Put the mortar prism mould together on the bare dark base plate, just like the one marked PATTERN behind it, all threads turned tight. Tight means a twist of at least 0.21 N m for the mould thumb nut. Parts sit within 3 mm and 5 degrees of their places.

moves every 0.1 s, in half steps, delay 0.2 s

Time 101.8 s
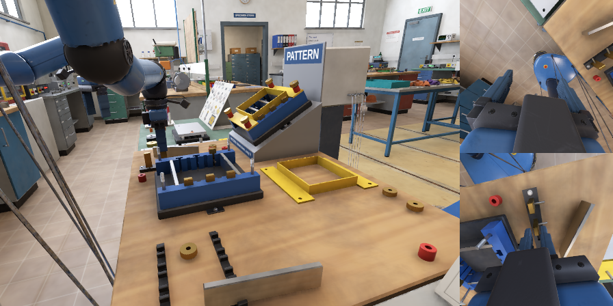C520 R445564439500600499470501595019e447494360 L385538465500600500579500439094e359497391

hold
hold
hold
hold
R500500500500500500474
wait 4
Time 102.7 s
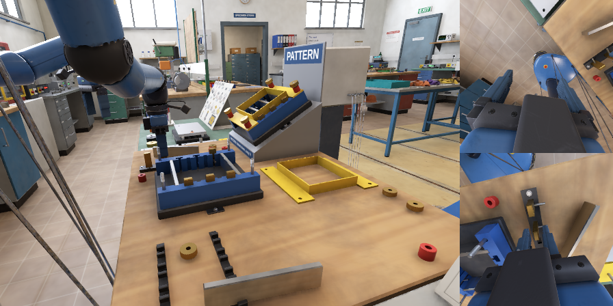C520 R445567439500600500470500595026e447494360 L385538465500600500579500439094e359497391

hold
R500494500
R500484500
R500470500500508500500
R500458497500524500500
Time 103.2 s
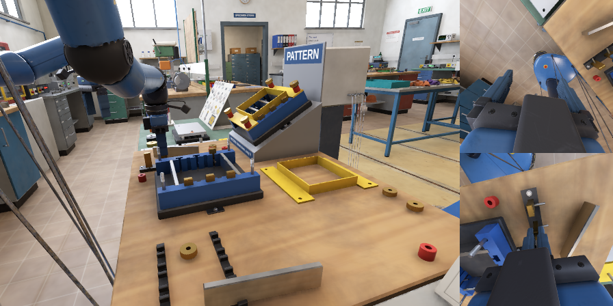C520 R445566439500600500470500595009e447494360 L385538465500600500579500439094e359497391

R502454496500550500500
R505456494500576500500
R507460490498592501500
R511466487498598501500
R514472485500600500500
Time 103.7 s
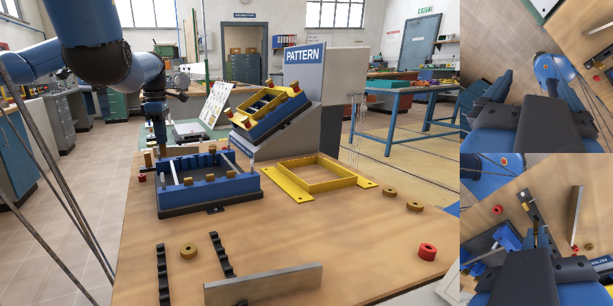C520 R445556438500600501507499600009e448494358 L385538465500600500579500439094e359497391

R516476481500600500500
R516482478498600501500
R518488477498600501500
R518492477500600500500
R519494476500600500500
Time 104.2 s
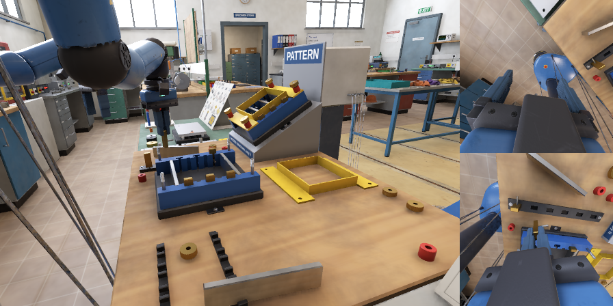C520 R449548434500600500586500552009e449495354 L385538465500600500579500439094e359497391

R519496476500600500500
R521500475498600501500
R523500473498598501500
R523502471499598498500
R525504469499594498500
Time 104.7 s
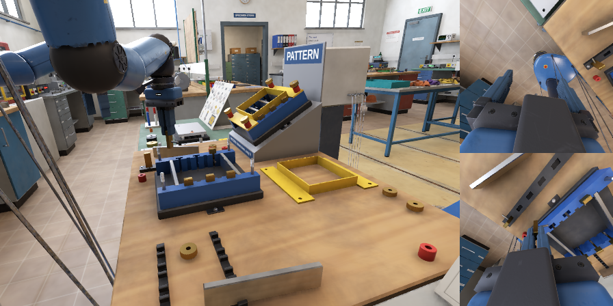C520 R455547427500600500591501459009e449496348 L385538465500600500579500439094e359497391

R525506469500582500500
R519510476500558500500
R511514487500530500500
R505512494500512500500
R502506499
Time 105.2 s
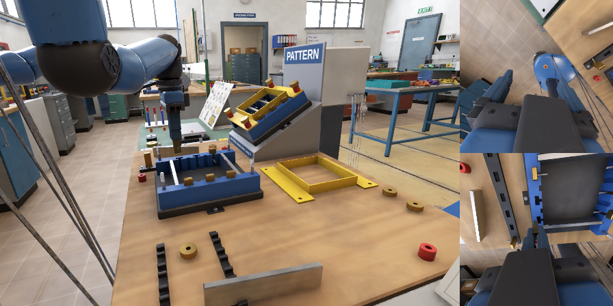C520 R461549420500600500535500406009e449497341 L385537465500600500579500439094e359497391

hold
hold
hold
R499500498
R500502497
R500504497
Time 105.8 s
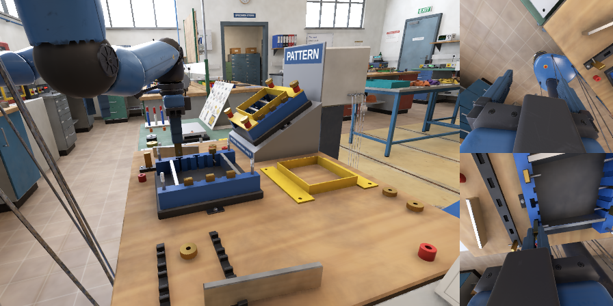C520 R462551419500600500530500404009e449497340 L385538465500600500579500439094e359497391

R499508498
R499510498
R500510500
R500510500
R500510500
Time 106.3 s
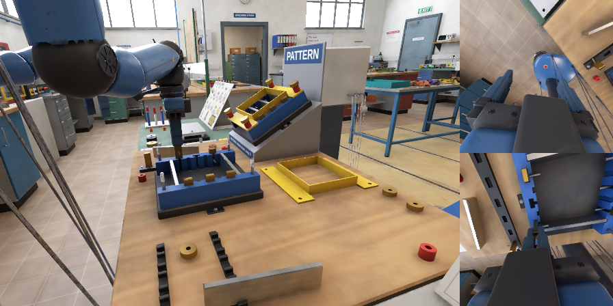C520 R462553418500600500530500404009e449497340 L385538465500600500579500439094e359497391

R500510500
R500508500
R500508500
R499510498
R499510498
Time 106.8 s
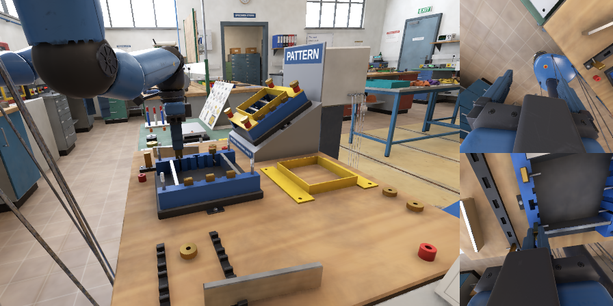C520 R462556419500600500530500404009e449497340 L385538465500600500579500439094e359497391

R500510500
R500510500
R500510500
R500510500
R500508500
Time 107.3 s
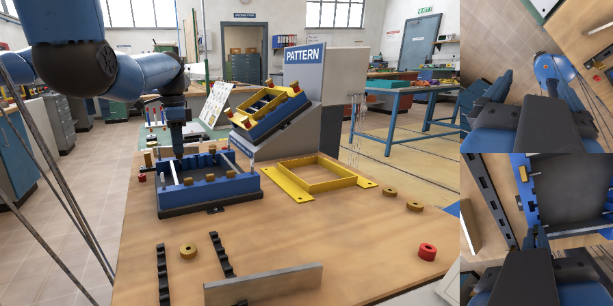C520 R462559418500600500530500404009e449497340 L385538465500600500579500439094e359497391

R500508500
R500510500
R500508500
hold
hold
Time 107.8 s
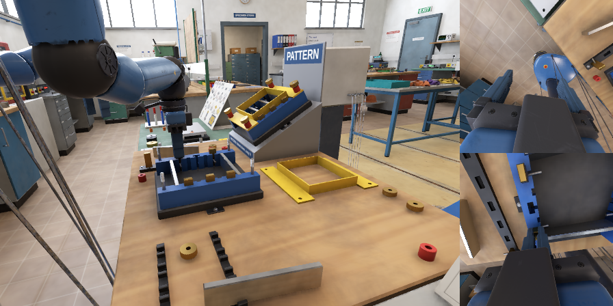C520 R462562418500600500530500404009e449497340 L385538465500600500579500439094e359497391

R500500500499500498510
hold
R500500500500500500500
hold
hold
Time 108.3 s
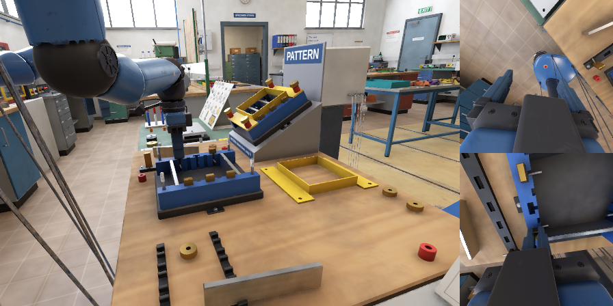C520 R462562418500600499530499404009e449497340 L385538465500600500579500439094e359497391

hold
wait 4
R499492498
R499480498
R494462505
R483442510
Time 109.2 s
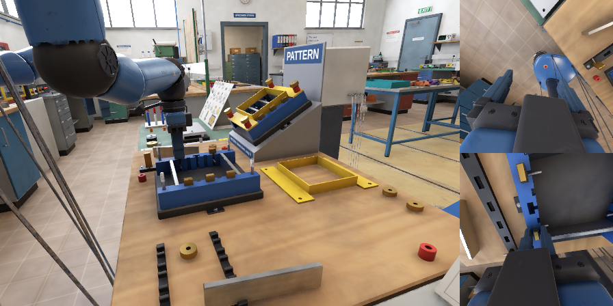C520 R462562418500600500530500404019e449497340 L385538465500600500579500439094e359497391

R461438524
R431456541
R412480552
R406502557
R416524552500500500500
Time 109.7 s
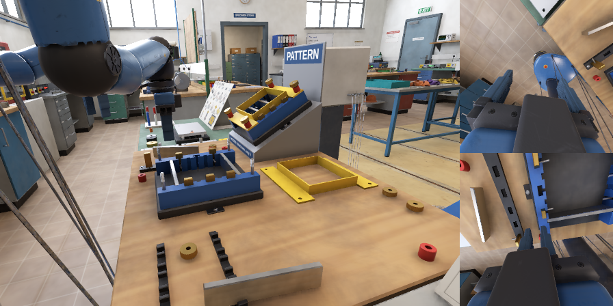C520 R453549424500600500530500404019e449497344 L386537464500600500579500439094e359497391

R438548538
R464552522
R486540508
R498526501
hold
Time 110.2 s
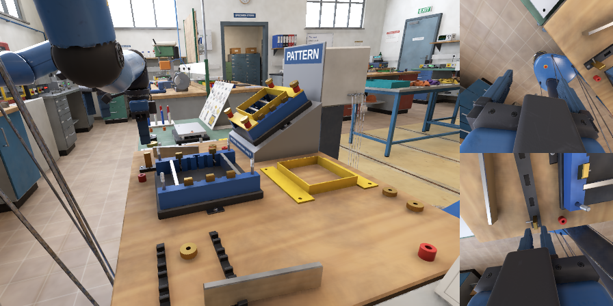C520 R433556435501600499530499404019e445495357 L385538465500600500579500439094e359497391

R500502500
hold
hold
R499514498500500500507
R499528498501500502500
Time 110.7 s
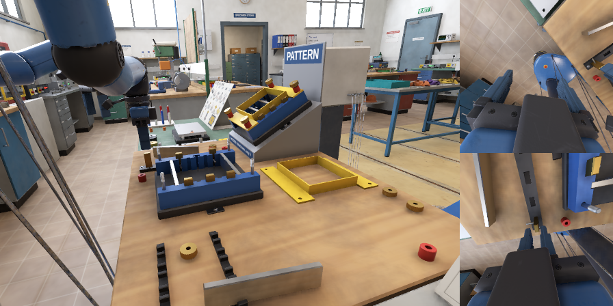C520 R433560435501600500530500404019e445495357 L385538465500600500579500439094e359497391

R502532499
R502528499
R500516500
hold
hold
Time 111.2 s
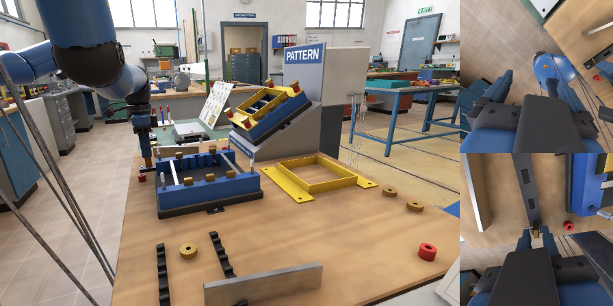C520 R433566435500600500530500404026e445495357 L385537465500600500579500439094e359497391

hold
hold
R500498500500500500474
hold
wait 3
R500500500
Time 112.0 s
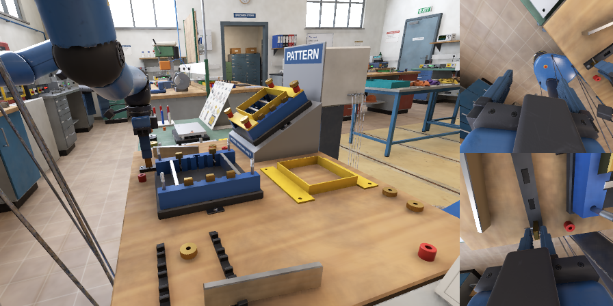C520 R433567435500600500530500404012e445495357 L385538465500600500579500439094e359497391

R500494500
R500484500
R503470500500492500500
R506456501500476500500
R515448504500452500500
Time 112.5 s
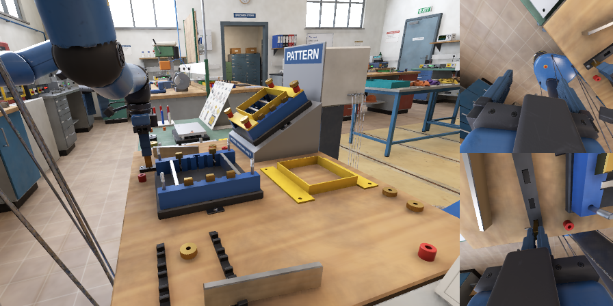C520 R433564435500600500530500405009e445495357 L385538465500600500579500439094e359497391

R532450506500426500500
R544462510499408498500
R550476510499400498500
R550486510500398500500
R549490509500398500500
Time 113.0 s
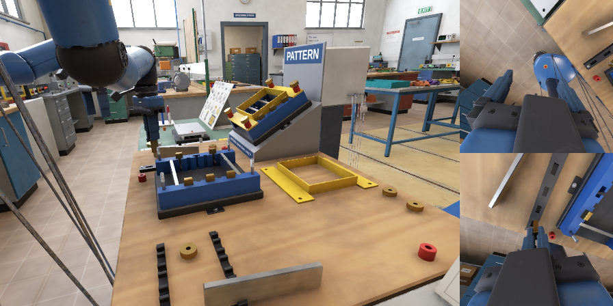C520 R441552437500600500581500442009e446495357 L385537465500600500579500439094e359497391

R547492503499398498500
R546494496500400497500
R546494491502400499500
R544494485500398500500
R543492478500398500500
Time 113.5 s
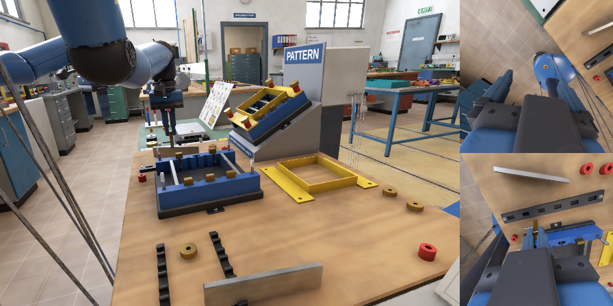C520 R454550438500600500594500535009e449494358 L385538465500600500579500439094e359497391

R541492472500398500500
R539494466499398498500
R539494459500398497500
R538496457502408499500
R536500458500422500500
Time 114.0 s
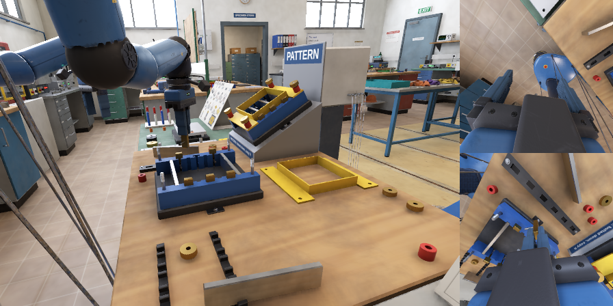C520 R466548431500600500523500597009e451495353 L386538465500600500579500439094e359497391

R529506469499444498500
R517512483499470498500
R507514492
R502506499500498500500
hold
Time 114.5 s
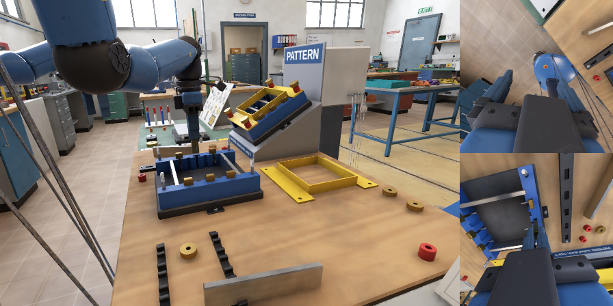C520 R474550422500600500471500596009e451497346 L386537465500600500579500439094e359497391

hold
R499500498
hold
R499502498
R499504498
R499508498
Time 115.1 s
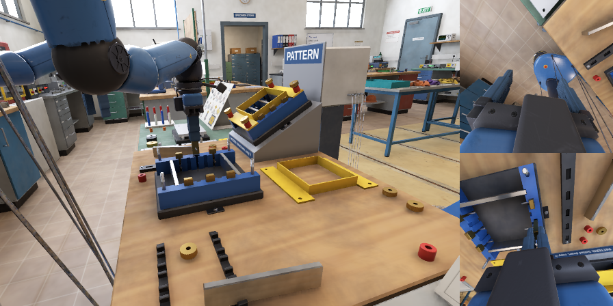C520 R474551422500600500470500595009e451497346 L385537465500600500579500439094e359497391

R500510500
R500510500
R500510500501500502500
R500510500
R499510498
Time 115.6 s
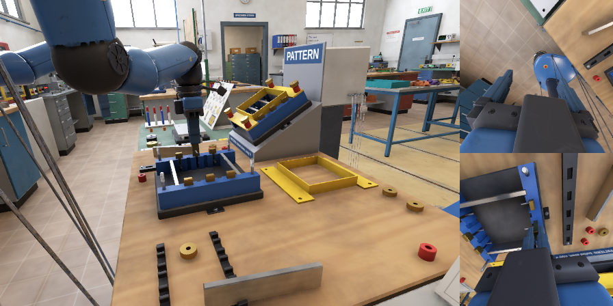C520 R474553422500600500470500596009e451497345 L385538465500600500579500439094e359497391

R499510498
R500510500
R500510500
R500508500
R500508500
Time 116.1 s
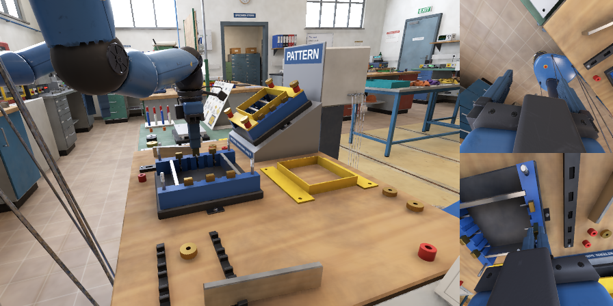C520 R474556422500600500470500596009e451497345 L385538465500600500579500439094e359497391

R500510500
R500510500
R500510500
R500510500
R499510498
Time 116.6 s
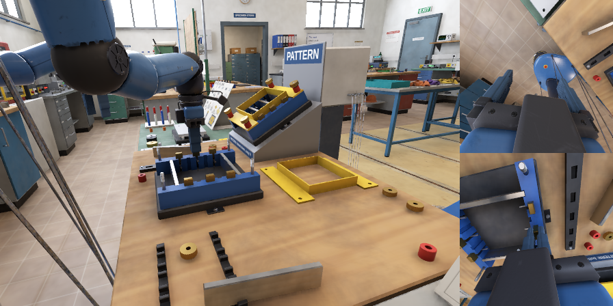C520 R474559422500600500470499596009e451497345 L385538465500600500579500439094e359497391

R500508500
R500506500
hold
hold
R500502500500500500513 L514504499500504500460
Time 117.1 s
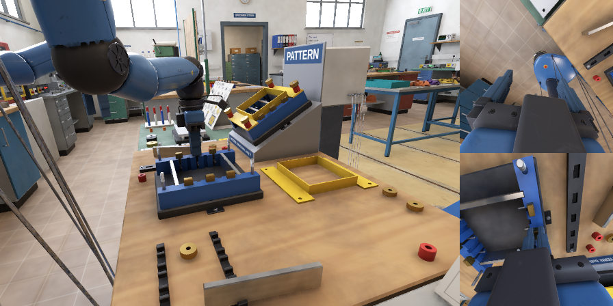C520 R474562422500600501470499596009e451497345 L385537465500600500579500439094e359497391

L532512499500508500460
L557522500500518500460
L582528499500530500500
L600534498500542497460
R500496500 L612540497500552497460
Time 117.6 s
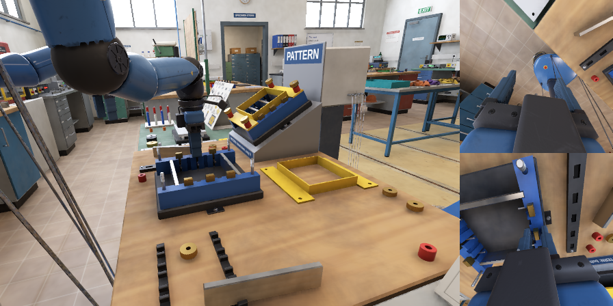C520 R474562422500600501470499596022e451497345 L395541465500600500572500431074e359497394

R499482498 L616542496500560500474
R500466497500502500500 L618542498500562500500
R506438491500514500500 L616542499500560497500
R515418479500530500500 L613542499500556497500
R535428449500546500500 L605542497499546498500
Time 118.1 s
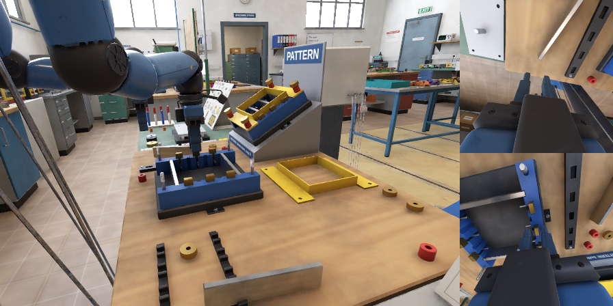C520 R474556422500600501472499596022e451497345 L426553464499600500528500404026e368497407

R554450418498560501500 L589540496499534498500
R565470400498572501500 L559532499500520497500
R570486393498580501500 L530524500500510497500
R570492393497584500500 L512514499
R569492395497586500500
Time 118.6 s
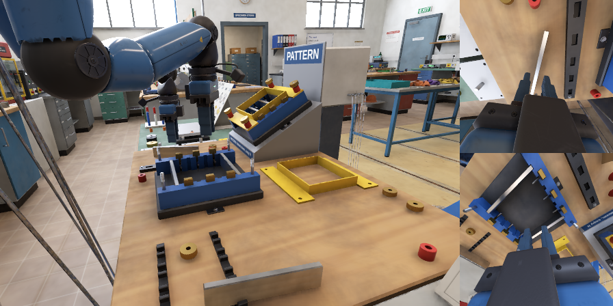C520 R487542403500600501526499597022e449497336 L449564464500600500495500400026e384493417

R570492393499586498500
R572494392499584498500
R573494394497580500500
R572492395497574500500
R565494403497560500500
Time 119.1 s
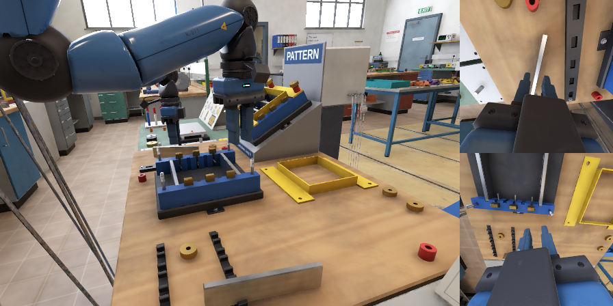C520 R507539374500600501587500549022e442497331 L449565464501600500494500400026e386493418

R555494417497546500500
R539496439497530500500
R526498461497516500500
R513498481
R504498495499502498500
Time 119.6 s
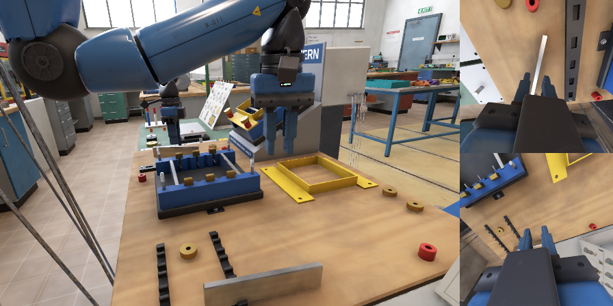C520 R522538353499600501600501506022e446497335 L450565464501600500494500400026e386493418

R500500500
hold
hold
hold
L497508500501500502500
L497518500
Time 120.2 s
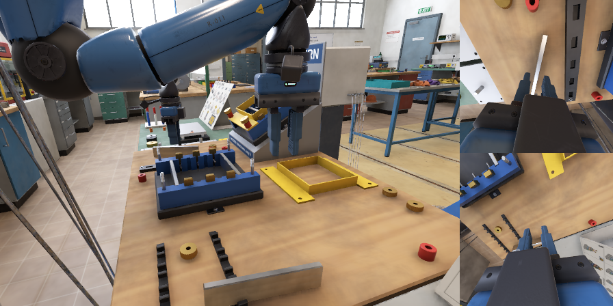C520 R523538352500600500600500504022e447497335 L450565464501600500494500400026e386493418

L500528500
L500534500
L499528498
L500518500
L500508500
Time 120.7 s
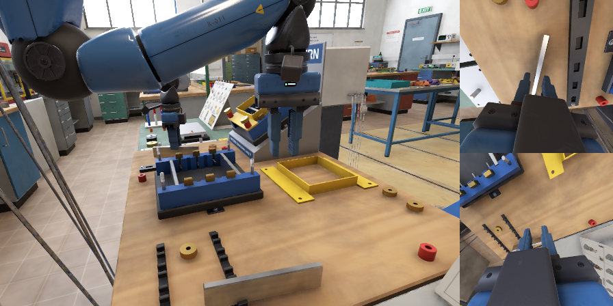C520 R523538352500600500600500504022e447497335 L449571464500600500494500400026e387492418

hold
hold
L498498501500500500473
hold
L500500500
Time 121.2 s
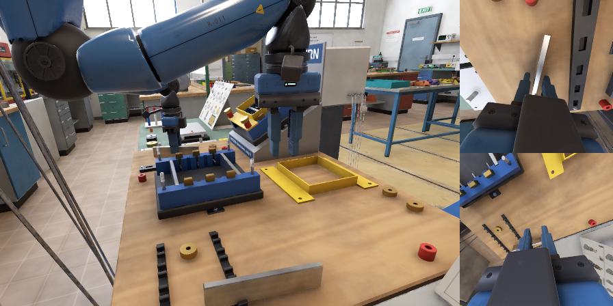C520 R523538352500600500600500504022e447497335 L449573464500600500494500400026e387492419

hold
hold
hold
L500494500
L500484500
L502466499500496500500
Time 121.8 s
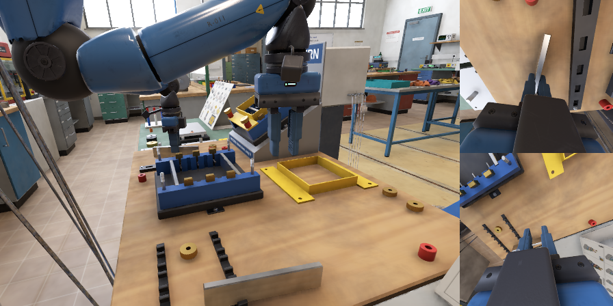C520 R523538352500600500600500504022e447497335 L449573464500600500494500400010e387492419

L500446497500490500500
L503424488500478500500
L510406473500462500500
L518404454500446500500
L526418431500432500500
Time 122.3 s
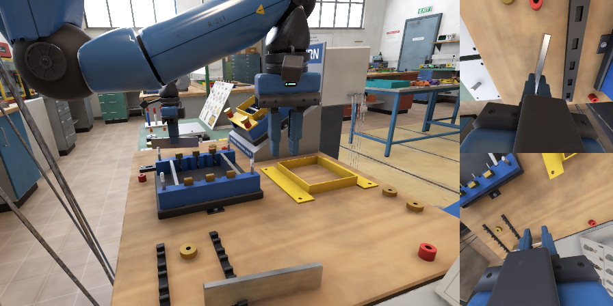C520 R523538352500600500600500504022e447497335 L449562463500600500503500400010e385493417

L534438411500422500500
L537458398500418500500
L539476392499414498500
L540488389499412498500
L540498389499414498500
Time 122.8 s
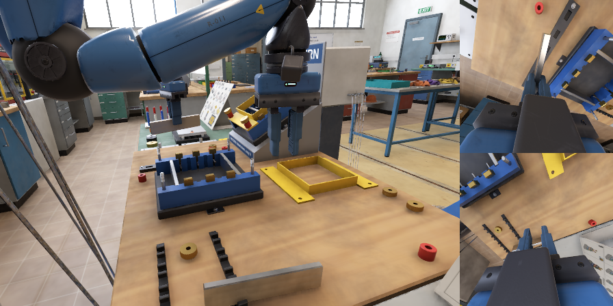C520 R523538352500600500600500504022e447497335 L457543443500600501564501423010e385494411

L541504388499416498500
L541512390497422500500
L540524396497430500500
L532538412500440500500
L521550437500456500500
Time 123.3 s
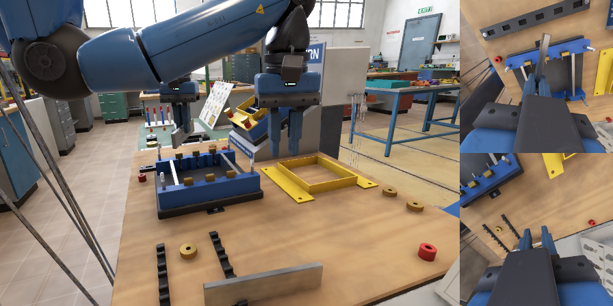C520 R523538352500600500600500504022e447497335 L469544413500600501600500493010e390493404

L513548463499474498500
L507534485499488498500
L500518497
L499504498500498500500
L499498498
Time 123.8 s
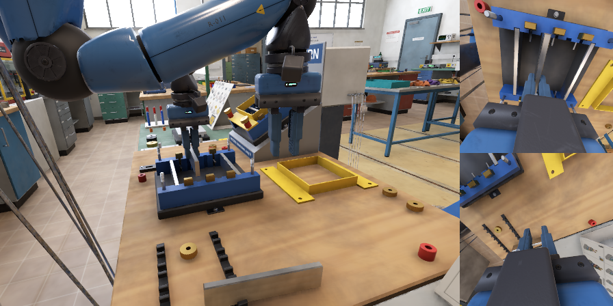C520 R523538352500600500600500504022e447497335 L475556399500600500596500529010e395491400

hold
hold
hold
L500498500499500498500
L500502500
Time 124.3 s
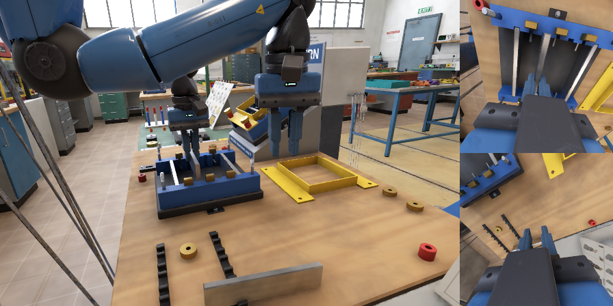C520 R523538352500600500600500504022e447497335 L474557399499600500596500530010e395491400

L500506500
L499506498
L499506498
L500508500
L500508500
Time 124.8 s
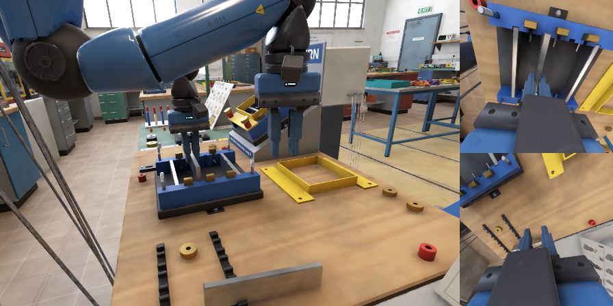C520 R523538352500600500600500504022e447497335 L475558399500600500596500530010e395491400

L500508500
L500506500
L500506500
L500506500
L500506500
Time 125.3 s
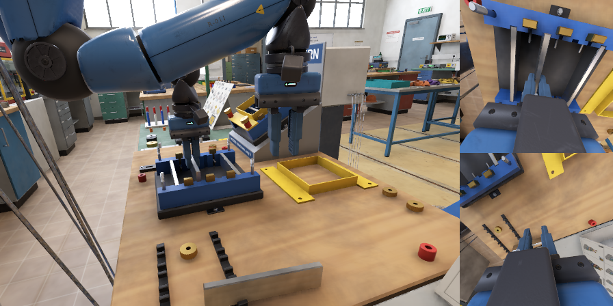C520 R523538352500600500600500504022e447497335 L475562399500600500596500530010e395491400

L500506500
L500508500
L499508498
L499506498
L500506500
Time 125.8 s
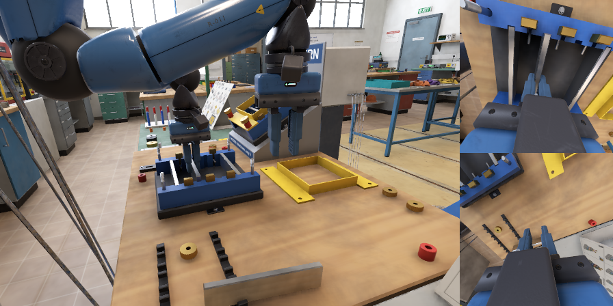C520 R523538352500600500600500504022e447497335 L475565399500600500596500530010e396491400

L500506500
L500506500
L500504500
hold
hold
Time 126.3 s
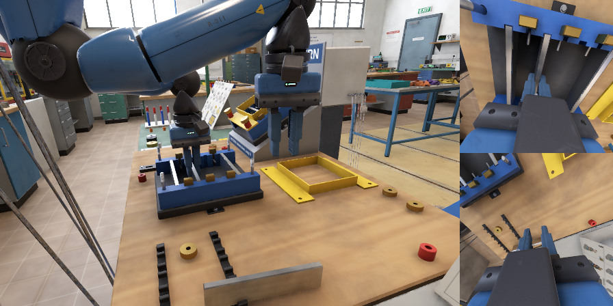C520 R523538352500600500600500504022e447497335 L475568399500600500596500530010e396491400

R497504492498510501504 L500502500502500499512
R491510482498524504500
R487518469497546510500 L500502500500500500500
R485524459494570512500
R482526456489588513500
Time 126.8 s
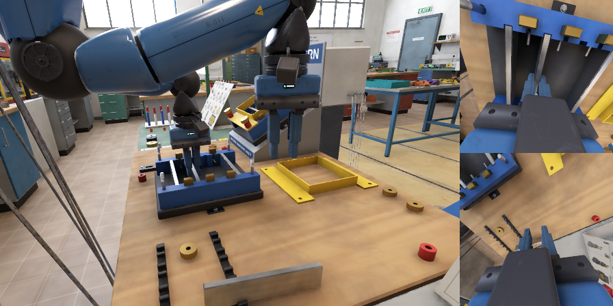C520 R522539350499600499600501495022e446497335 L475568399500600500596500530010e397491400

R480528455486596515500 L500498500
R478528454482598516500 L497484500
R479528451479596515500 L497464500
R476536441481580511500 L494434502500502500500
R473546426483560507500 L487408509
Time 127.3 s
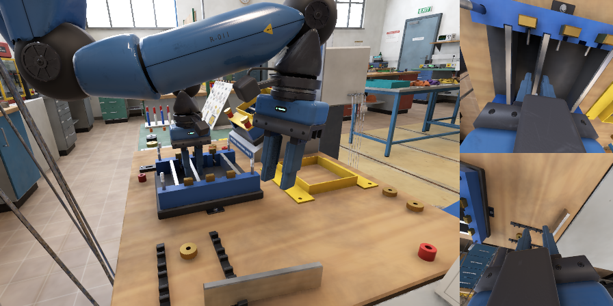C520 R517547338483599496563508423026e447497335 L475567399500600500596500530022e396491400

R469552421491532504500 L465406526500504500500
R473554426 L440418544501506502500
R482544451 L416450562501508502500
R491530477 L403480574501508502500
R497514492 L398494580500508503500
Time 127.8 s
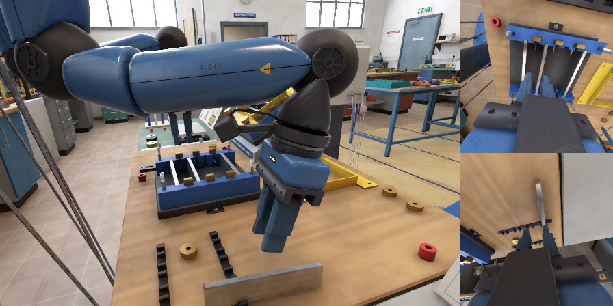C520 R511558320474596495521501402026e447497336 L469547402501600500596499527022e387494402

L398496580500508503500
L398496578501508502500
L397496576501510502500
R500500497 L397494576501510502500
L398494578503510500500
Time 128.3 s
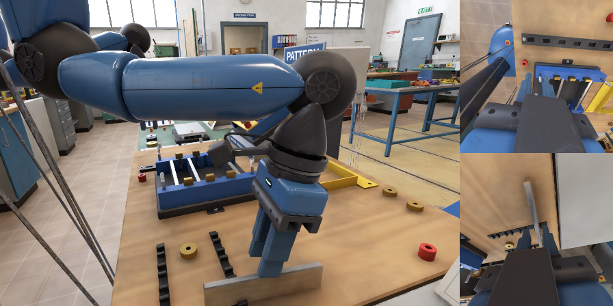C520 R509564315475597495522500402026e447497336 L439541425501600500598499519022e364497401

L397496579503508500500
L397496579501508502500
L398496578501508502500
L400496576502508503500
L405494573502506503500
